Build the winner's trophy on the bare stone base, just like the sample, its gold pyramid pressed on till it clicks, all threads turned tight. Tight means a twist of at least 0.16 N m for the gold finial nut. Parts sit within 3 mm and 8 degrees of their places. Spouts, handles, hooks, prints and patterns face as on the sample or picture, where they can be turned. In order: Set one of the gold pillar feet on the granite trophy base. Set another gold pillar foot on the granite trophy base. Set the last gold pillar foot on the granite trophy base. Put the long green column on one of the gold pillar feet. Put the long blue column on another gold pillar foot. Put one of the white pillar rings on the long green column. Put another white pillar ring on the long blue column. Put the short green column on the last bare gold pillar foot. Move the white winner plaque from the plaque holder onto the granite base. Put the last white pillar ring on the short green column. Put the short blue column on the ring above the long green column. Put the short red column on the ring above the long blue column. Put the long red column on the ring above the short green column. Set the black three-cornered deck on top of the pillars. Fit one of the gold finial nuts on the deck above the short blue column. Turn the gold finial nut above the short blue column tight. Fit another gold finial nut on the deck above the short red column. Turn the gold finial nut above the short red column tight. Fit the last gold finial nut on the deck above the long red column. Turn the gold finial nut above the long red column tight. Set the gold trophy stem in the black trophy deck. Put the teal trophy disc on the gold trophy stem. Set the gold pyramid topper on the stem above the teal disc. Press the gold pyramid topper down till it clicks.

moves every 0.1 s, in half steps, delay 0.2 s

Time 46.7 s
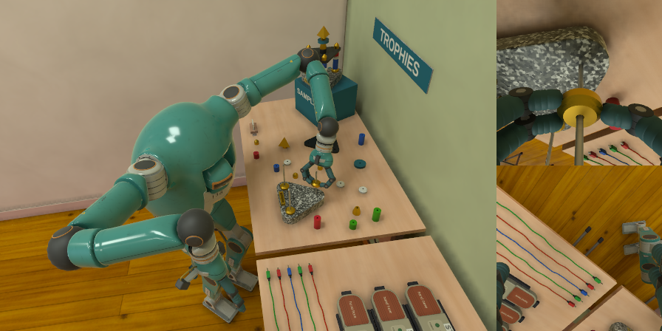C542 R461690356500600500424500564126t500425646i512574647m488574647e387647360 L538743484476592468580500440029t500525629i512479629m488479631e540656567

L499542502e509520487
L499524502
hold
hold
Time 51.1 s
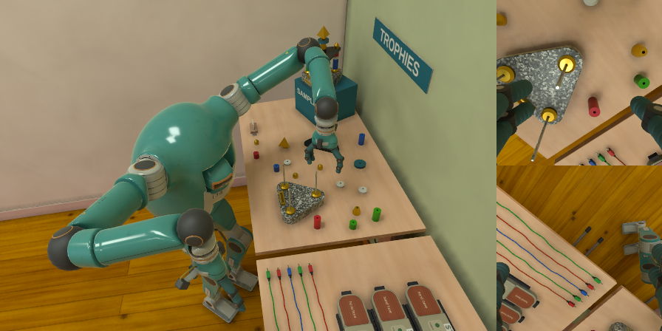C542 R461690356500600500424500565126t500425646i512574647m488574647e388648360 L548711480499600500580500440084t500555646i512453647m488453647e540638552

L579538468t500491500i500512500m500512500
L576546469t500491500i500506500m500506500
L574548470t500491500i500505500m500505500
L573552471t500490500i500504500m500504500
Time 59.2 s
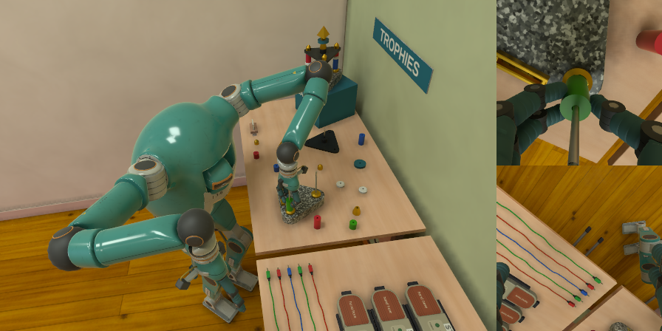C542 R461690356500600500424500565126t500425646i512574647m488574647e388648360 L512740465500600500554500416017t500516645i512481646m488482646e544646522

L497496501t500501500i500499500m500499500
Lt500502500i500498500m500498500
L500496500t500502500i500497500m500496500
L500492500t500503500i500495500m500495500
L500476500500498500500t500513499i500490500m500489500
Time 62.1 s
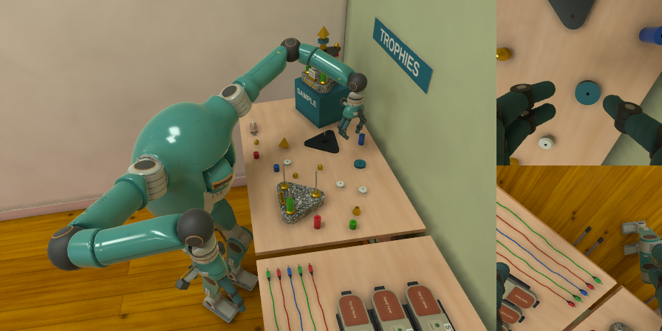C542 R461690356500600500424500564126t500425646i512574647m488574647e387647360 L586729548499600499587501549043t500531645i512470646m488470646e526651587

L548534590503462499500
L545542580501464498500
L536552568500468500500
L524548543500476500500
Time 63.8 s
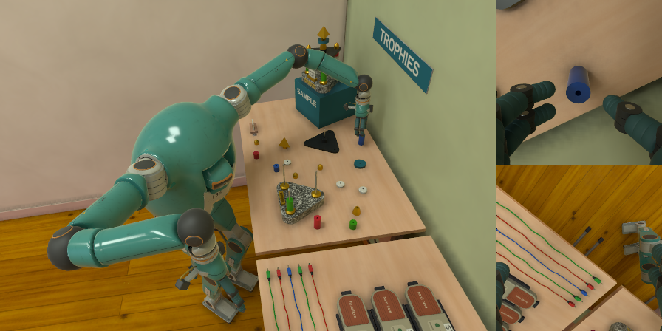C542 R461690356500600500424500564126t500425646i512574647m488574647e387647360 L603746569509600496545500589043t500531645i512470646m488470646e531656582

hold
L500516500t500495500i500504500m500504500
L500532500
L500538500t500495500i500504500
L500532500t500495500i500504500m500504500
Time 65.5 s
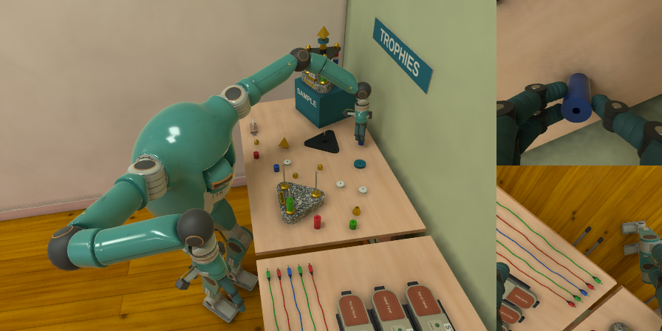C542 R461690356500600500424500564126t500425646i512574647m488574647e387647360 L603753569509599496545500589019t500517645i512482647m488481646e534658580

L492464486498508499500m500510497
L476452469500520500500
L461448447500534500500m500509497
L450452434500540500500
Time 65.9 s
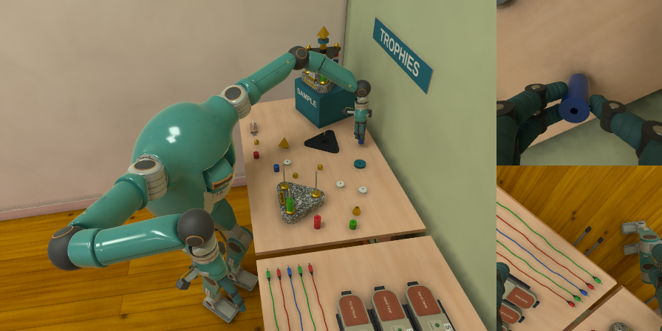C542 R461690356500600500424500564126t500425646i512574647m488574647e387647360 L602748567509599494550500587017t500516645i512482646m488482646e530655584

L445458426500544500500
L444460424499544502500
L442458423501544503500
L440458422499544502500
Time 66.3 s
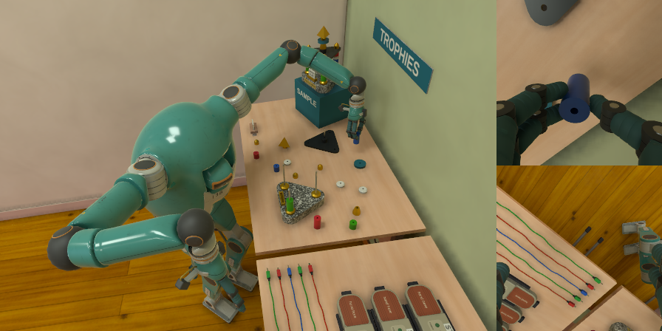C542 R461690356500600500424500564126t500425646i512574647m488574647e387647360 L590738552508599492574500567017t500516645i512482646m488482646e524652589

L442460423499544502500
L442460423500544500500
L441460420500544500500
L442462423499544502500
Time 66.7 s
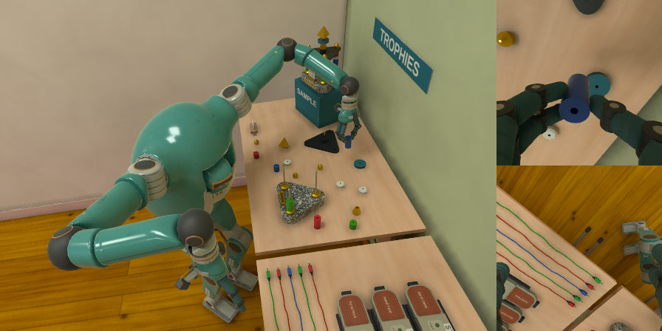C542 R461690356500600500424500564126t500425646i512574647m488574647e387647360 L577729535504599491592500539017t500516645i512482646m488482646e522651590

L444460424499544502500
L442460423499544502500
L440460422499544502500e522478464
L441460420499544502500
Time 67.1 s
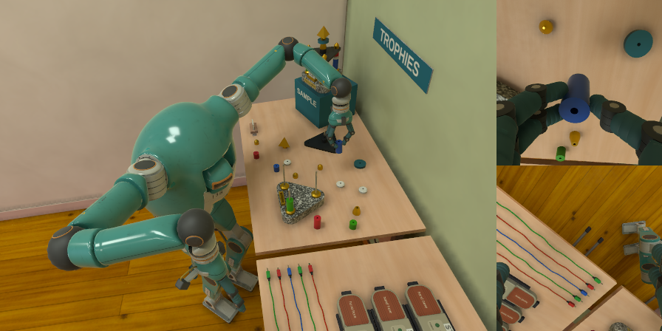C542 R461690356500600500424500564126t500425646i512574647m488574647e387647360 L563720518501599490600499506017t500516645i512482646m488482646e526649586

L443460421499542502500
L442464423499542502500
L442464423500544500500
L445470426500542500500
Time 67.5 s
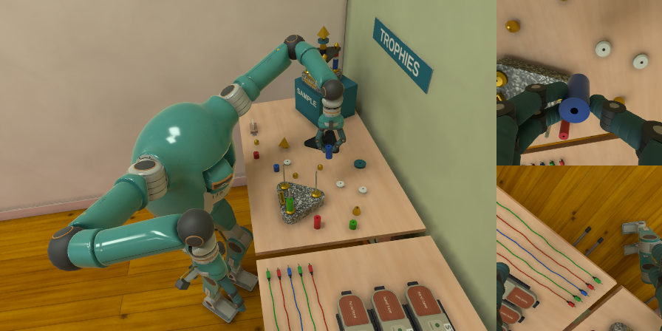C542 R461690356500600500424500564126t500425646i512574647m488574647e388648360 L550711500497599490596500473017t500516645i512482646m488482646e531643576

L449478431499536502500e521474441
L463492448499528502500
L475504466500520500500
L488508484500510500500
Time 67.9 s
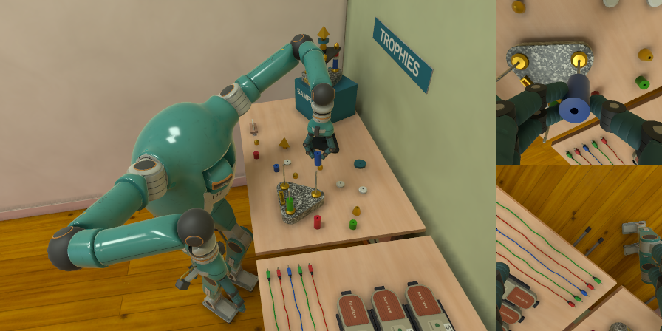C542 R461690356500600500424500564126t500425646i512574647m488574647e387647360 L538705485494599491584500446017t500516645i512482646m488482646e536638563

hold
hold
hold
L510506508503500504500
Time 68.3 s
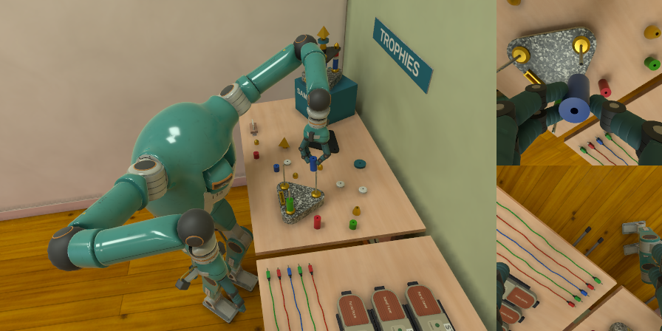C542 R461690356500600500424500564126t500425646i512574647m488574647e388647360 L536706482494599492580500440017t500516645i512482646m488482646e537638560

L517512514504500505500
L517516511506500506500
L511516508504500505500
L505514503
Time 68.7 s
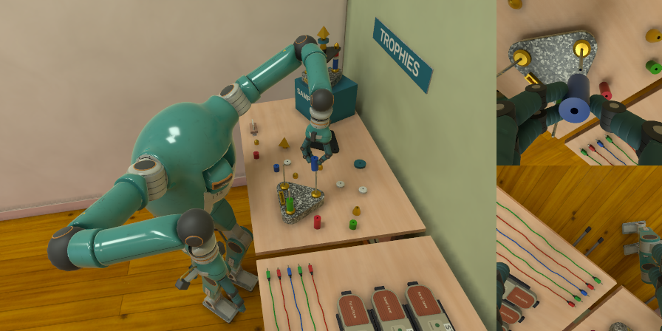C542 R461690356500600500424500564126t500425646i512574647m488574647e387647360 L538708484491599494580503440017t500516645i512482646m488482646e538639560

L502512501
L500512500
L500512500
L500510500
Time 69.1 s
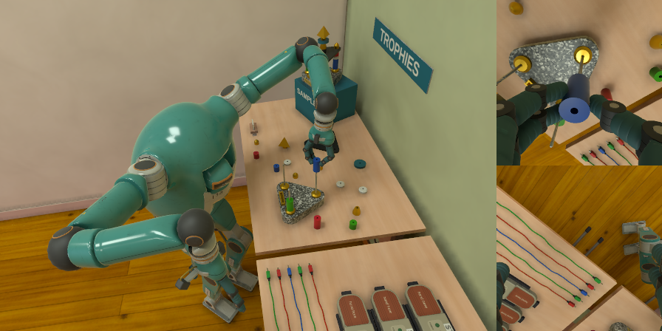C542 R461690356500600500424500564126t500425646i512574647m488574647e387647360 L539711484490599495580505440017t500516645i512482646m488482646e538641560

L500508500
L500506500
Lt500489496i500510496
L498500499502500501500
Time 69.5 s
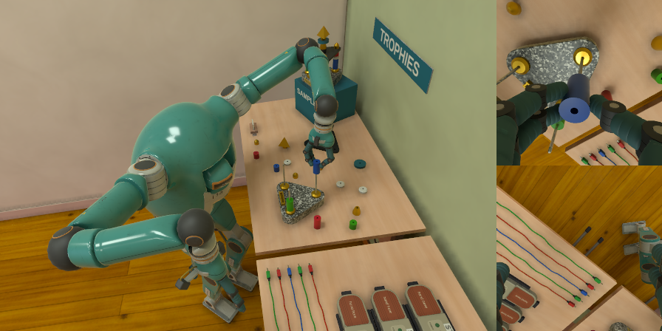C542 R461690356500600500424500564126t500425646i512574647m488574647e387647360 L539713484490599496580505440017t500516645i512482646m488482646e539641560

hold
hold
L502518501
L502540501
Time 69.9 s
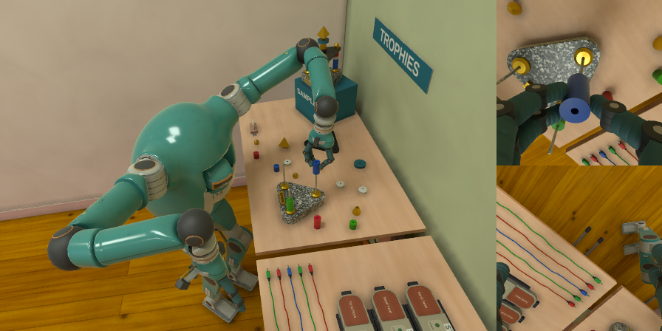C542 R461690356500600500424500564126t500425646i512574647m488574647e387647360 L539714484490599496580506440017t500517645i512482646m488482646e539641559

L499564502e510516490
L500578500e513520484
L500582500e515526485
L499578502e515528485
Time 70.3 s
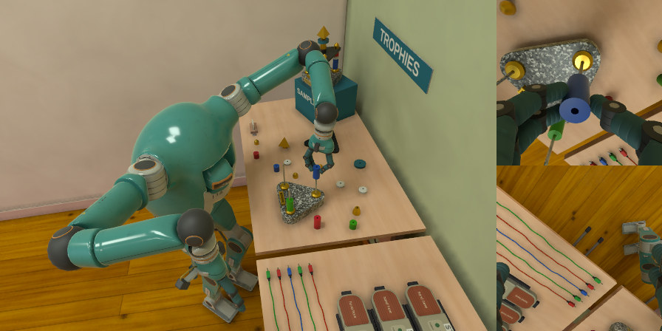C542 R461690356500600500424500565126t500425646i512574647m488574647e387647360 L539724484490599496580506440017t500517645i512482646m488482646e541645557

L499558502e510520485
L500538500
L500520500
hold
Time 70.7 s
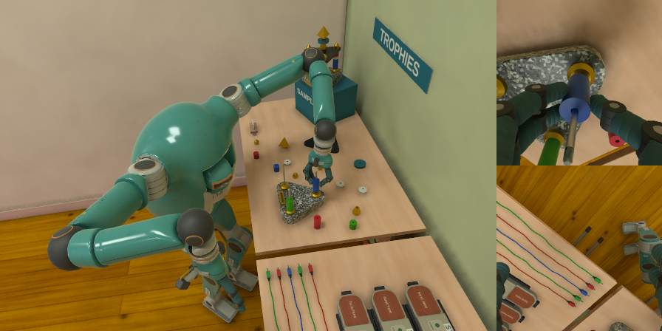C542 R461690356500600500424500564126t500425646i512574647m488574647e388648360 L539739484490599496580506440017t500517645i512482646m488482646e544650554

hold
hold
Lt500494498i500505498m500505498
L500498500t500499500i500501500m500501500
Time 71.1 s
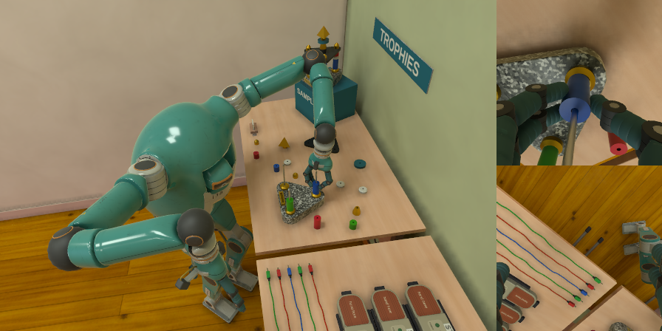C542 R461690356500600500424500564126t500425646i512574647m488574647e388648360 L539740484490599496580506440017t500517645i512482646m488482646e544650554

Lt500501500i500499500m500498500
L500498500t500503500i500497500m500497500
L500496500t500503500i500496500m500496500
L500492500t500509500i500492500m500492500
L499478502t500515500i500487500m500487500
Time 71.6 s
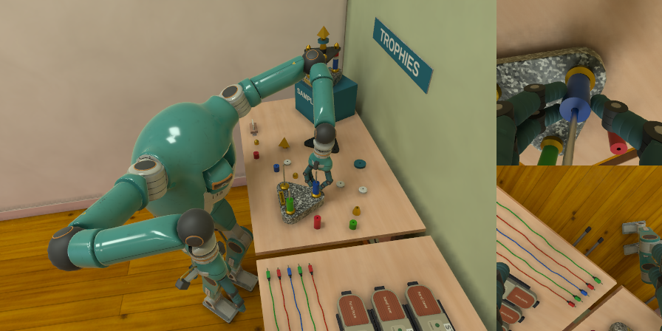C542 R461690356500600500424500564126t500425646i512574647m488574647e388648360 L539740484490599496580506440022t500519645i512480646m488479646e544650554

L504464505500504500500m500490500
L527462522499510497500
L549472543501516494500m500497500
L562500557503520495500
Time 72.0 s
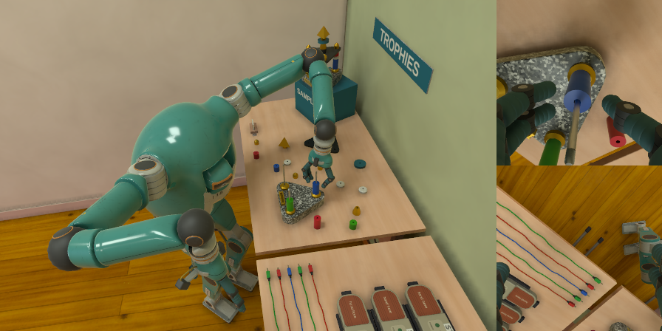C542 R461690356500600500424500564126t500425646i512574647m488574647e388648360 L540734485490599496578506438048t500533646i512468646m488468646e542648558

L569528561503522495500
L569548561501522494500
L564556558502520492500e496516520
L551564548502520492500e503516504
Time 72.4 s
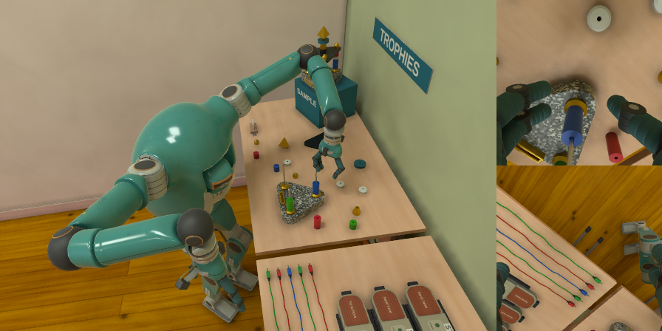C542 R461690356500600500424500564126t500425646i512574647m488574647e388648360 L554736498494600499568503427051t500535645i512467646m488466646e540651566

L538568535501518494500
L522560521500514496500
L511544508500510496500
L504522502499506497500
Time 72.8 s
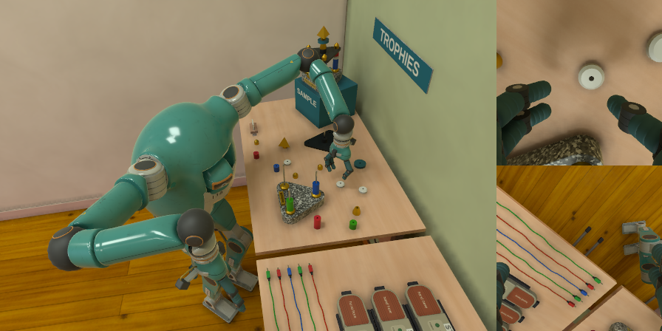C542 R461690356500600500424500564126t500425646i512574647m488574647e388648360 L565750507498600500558501418051t500535645i512466646m488466646e541655566

L500506500
L500500500
hold
L501502498t500496500i500504500m500504500
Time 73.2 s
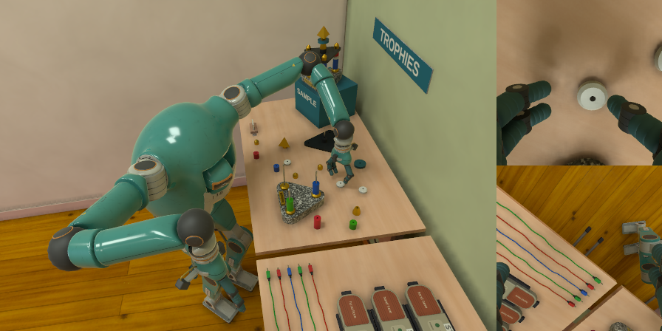C542 R461690356500600500424500564126t500425646i512574647m488574647e388648360 L566755508500600500554500416051t500535645i512466646m488466646e541656566

L502510488t500495500i500505500m500505500
L504520477t500495500
L502528480t500495500i500505500m500504500
L501530489t500495500i500505500m500505500
L499520497t500495500i500505500
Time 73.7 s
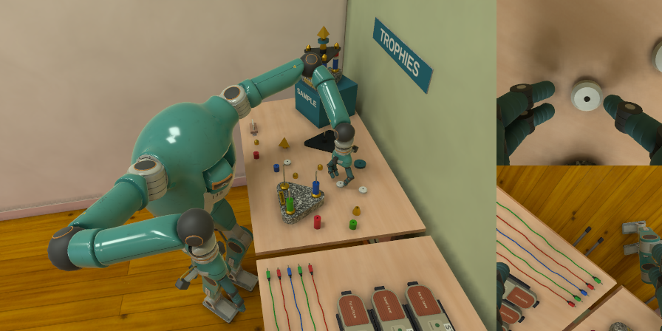C542 R461690356500600500424500565126t500425646i512574647m488574647e388648360 L567758504500600500555500416042t500530646i512471646m488470646e543659561

Lt500495500i500505500m500504500
Lt500495500i500505500m500504500
Lt500495500i500505500m500504500
Lt500499500i500501500m500504500
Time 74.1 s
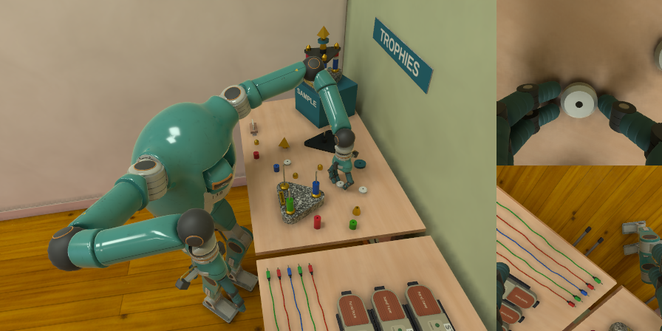C542 R461690356500600500424500564126t500425646i512574647m488574647e388648360 L567761504500600500555500416031t500524646i512477646m488475646e544660560

Li500499500m500504501
Lt500499499i500501499m500499500
Lt500493498i500505499m500502499
Lt500488497i500509498m500506498
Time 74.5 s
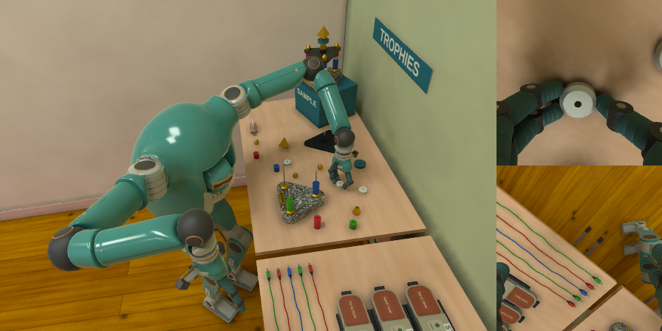C542 R461690356500600500424500564126t500425646i512574647m488574647e388648360 L566761504500600500555500416029t500524646i512477647m488479647e544660561

Lt500485495i500511497m500510497
L500498500t500487496
L502480501i500511497m500510497
L501456498
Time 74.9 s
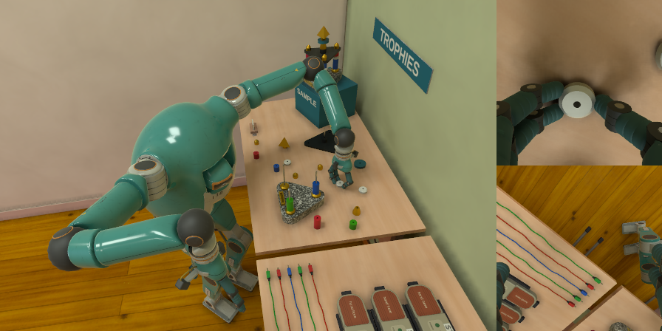C542 R461690356500600500424500564126t500425646i512574647m488574647e388648360 L566761504500600500555500416025t500521645i512478646m488479646e544660561

L499428497
L496408495e483462523
L489396492e479456518
L483394486
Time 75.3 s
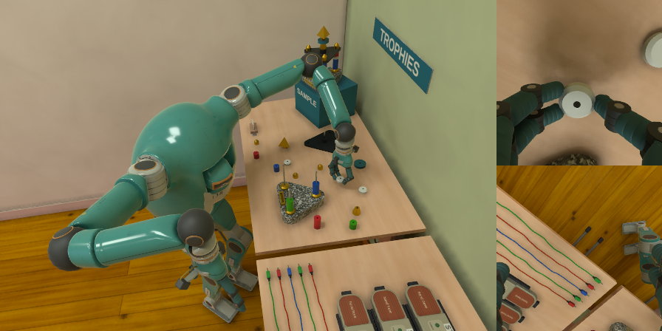C542 R461690356500600500424500565126t500425646i512574647m488574647e387647360 L566749504500600500555500416025t500521645i512478646m488479646e541654565

L469402478
L458402468
L442420459
L429436450
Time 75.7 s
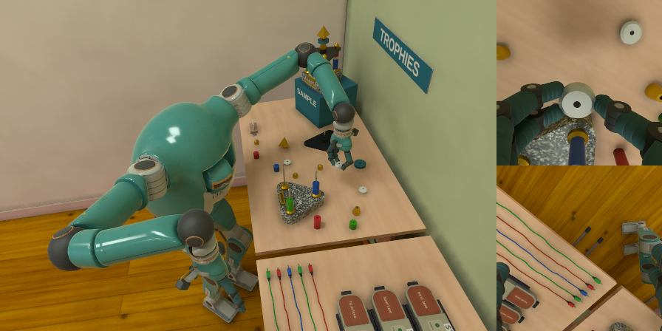C542 R461690356500600500424500564126t500425646i512574647m488574647e387647360 L561726500500600499554499416025t500521645i512478646m488479646e537646568

L420456442e505470462
L415474439
L412488436
L410498435
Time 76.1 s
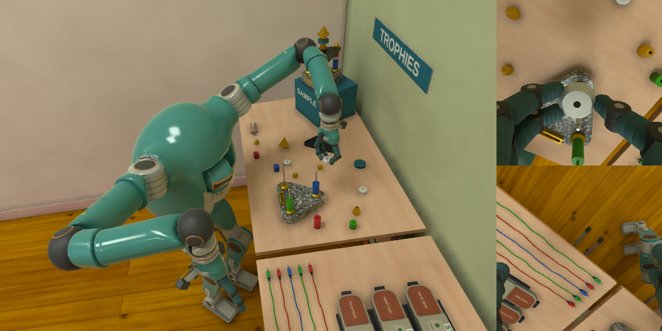C542 R461690356500600500424500564126t500425646i512574647m488574647e388648360 L545714489500600500554500416025t500521645i512478646m488479646e538640560

L409502437
L411504438e506476414
L415504439e500474413
L422502446
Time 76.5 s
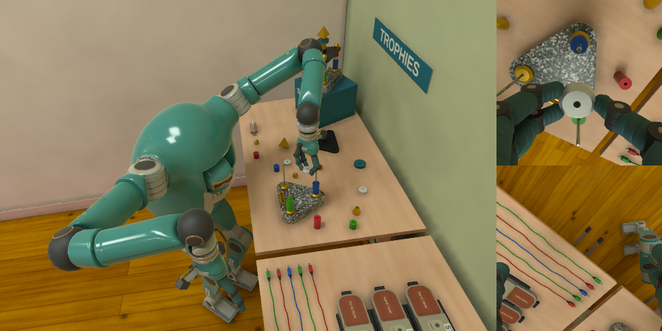C542 R461690356500600500424500564126t500425646i512574647m488574647e388648360 L524713475500600500554500416025t500521645i512478646m488479646e540636543

L440502460
L459500471
L478502486
hold
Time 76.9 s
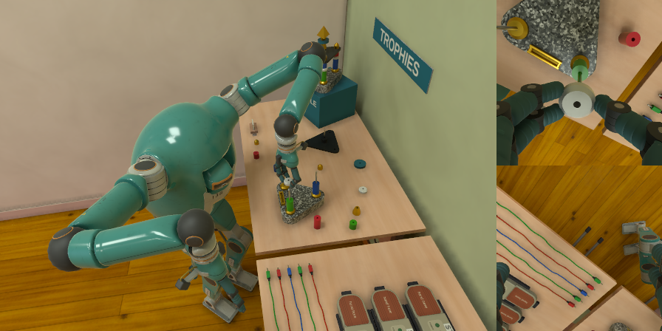C542 R461690356500600500424500564126t500425646i512574647m488574647e388648360 L509714465500600500554500416025t500521645i512478646m488479646e539633528

hold
hold
L511506504
L520512509
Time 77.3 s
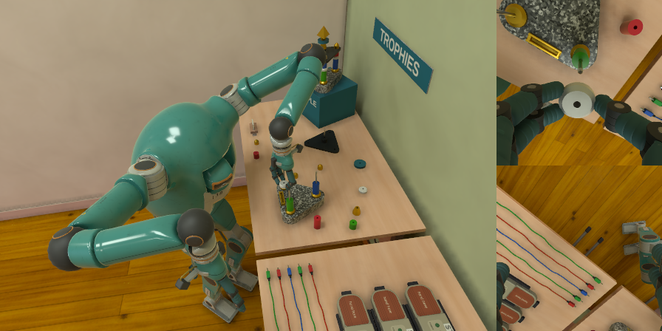C542 R461690356500600500424500564126t500425646i512574647m488574647e388648360 L507714464500600500555500416025t500521645i512478646m488479646e539633527

L519516511
L511518508
L505516503
L502514501
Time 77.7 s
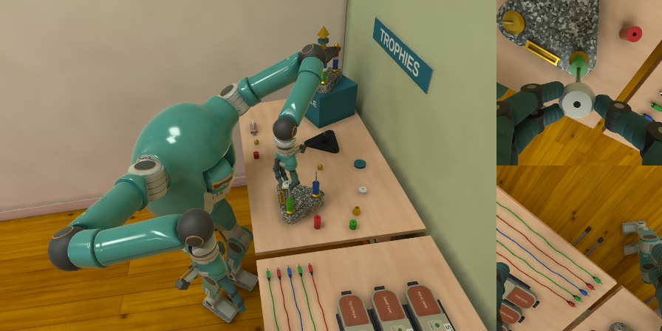C542 R461690356500600500424500564126t500425646i512574647m488574647e388648360 L511717465500600500555500416025t500521645i512478646m488479646e540635529

L500512500
L500510500
L500508500
L500510500
